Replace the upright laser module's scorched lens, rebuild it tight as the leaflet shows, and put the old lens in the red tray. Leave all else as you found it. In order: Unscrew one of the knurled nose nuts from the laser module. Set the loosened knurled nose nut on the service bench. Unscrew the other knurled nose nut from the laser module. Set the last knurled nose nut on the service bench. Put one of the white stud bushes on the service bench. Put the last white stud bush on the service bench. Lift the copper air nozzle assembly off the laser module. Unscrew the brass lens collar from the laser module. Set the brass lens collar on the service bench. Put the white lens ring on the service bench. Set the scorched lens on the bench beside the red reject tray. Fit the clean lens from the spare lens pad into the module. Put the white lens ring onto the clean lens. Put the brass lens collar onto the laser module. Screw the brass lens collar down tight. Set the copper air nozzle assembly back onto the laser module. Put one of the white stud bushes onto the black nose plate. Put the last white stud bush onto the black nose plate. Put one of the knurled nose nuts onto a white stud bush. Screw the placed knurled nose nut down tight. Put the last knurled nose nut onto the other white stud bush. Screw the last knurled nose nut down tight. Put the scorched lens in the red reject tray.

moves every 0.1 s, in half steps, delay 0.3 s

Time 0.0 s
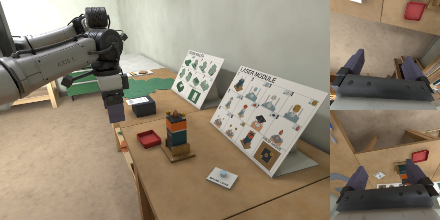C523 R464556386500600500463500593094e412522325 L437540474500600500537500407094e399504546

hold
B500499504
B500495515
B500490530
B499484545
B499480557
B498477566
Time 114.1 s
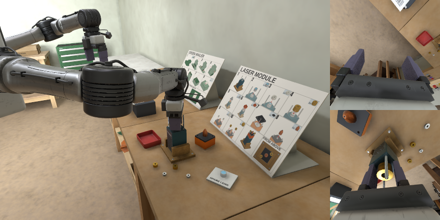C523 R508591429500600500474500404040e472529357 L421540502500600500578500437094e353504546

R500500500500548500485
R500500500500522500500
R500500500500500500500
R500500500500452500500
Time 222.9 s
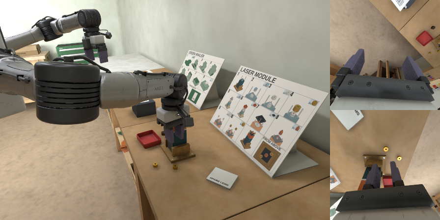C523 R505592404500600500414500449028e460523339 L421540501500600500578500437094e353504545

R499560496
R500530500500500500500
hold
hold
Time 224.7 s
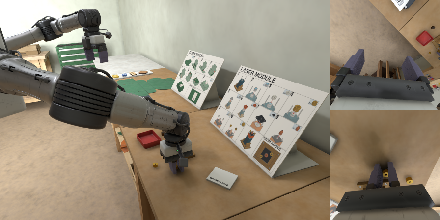C523 R506618400500600500407500464017e464528344 L421540501500600500578500437094e353504545

R500452502500498500500
R503422505500490500500
R508404510500480500500
R512398518500462502500
R516404525500446502500
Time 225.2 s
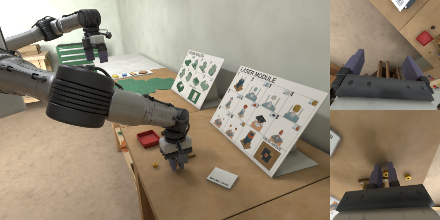C523 R506613400501600500407501464016e463527343 L421540502500600500578500437094e353504545

R518416535500434500500
R521428540500426500500
R522440544500418500500
R522450546500414500500
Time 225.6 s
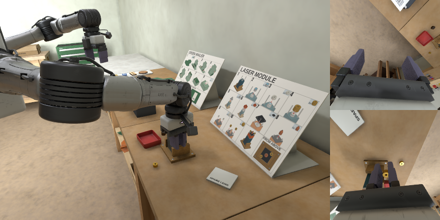C523 R508595403500600500416500446016e461523340 L421540501500600500578500437094e353504545

R518460547500414500500e527510539
R519466549500412500500e527506541
R517474550500410498500e525504542 Le500496500
R514482548500412498500
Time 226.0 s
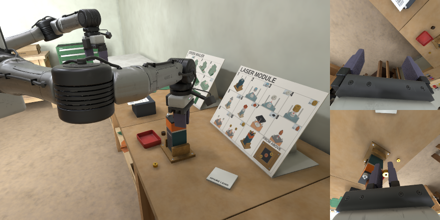C523 R513579412500600500465500406016e465526346 L421540501500600500578500437094e353504545

R511490541500424500500
R507500533500438500500
R505508523500458500500
R503512514500474500500
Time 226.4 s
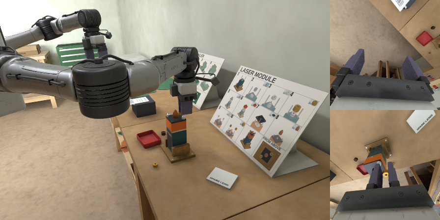C523 R516573423500600500528500404016e471527355 L421540502500600500578500437094e353503545

R501510506500488500500
hold
R500500500
hold
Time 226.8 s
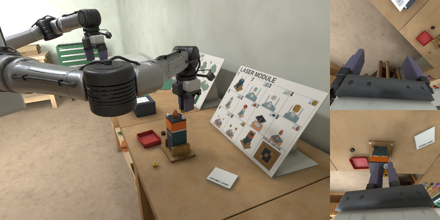C523 R517574428500600500559500419016e473529359 L421540502500600500578500437094e353503545

R500500500
R500504500
R500508500
R500508500500498500500
R500508500
R500508500
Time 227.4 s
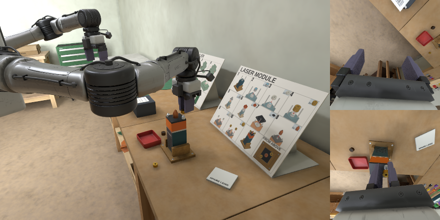C523 R517575428500600500560500420016e473529360 L421540502500600500578500437094e353503545

R500506500
hold
hold
R500502500
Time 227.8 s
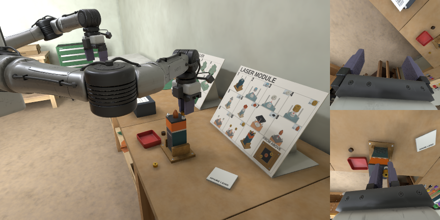C523 R517577428500600500561500420016e473529360 L421540502500600500578500437094e353503545

R498500498
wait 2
R500500500
R502500500
hold
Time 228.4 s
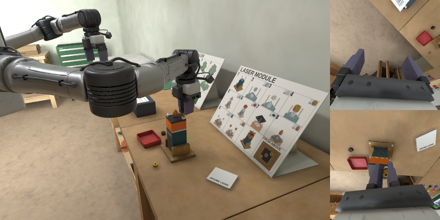C523 R517577428500600500561500420017e473529359 L421540502500600500578500437094e353503545

R502500502
hold
R500500502
hold
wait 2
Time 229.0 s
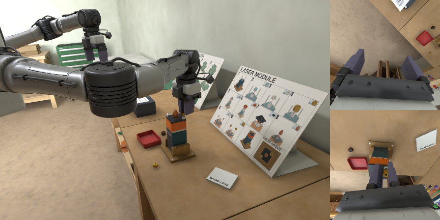C523 R517577428500600500560500420016e473529360 L421540501500600500578500437094e353503545

hold
R500502500
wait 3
R503502495502550500504
R506502489502598500500
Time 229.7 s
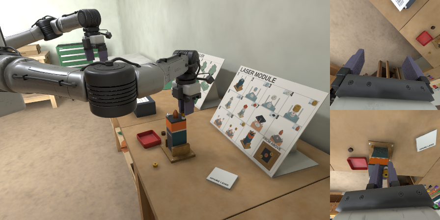C523 R517577428500600500561500420016e473529359 L421540501500600500578500437094e353503545

R503502485500620500500
R501502485500620500500
R497502486500620500500
R493502487500620500500
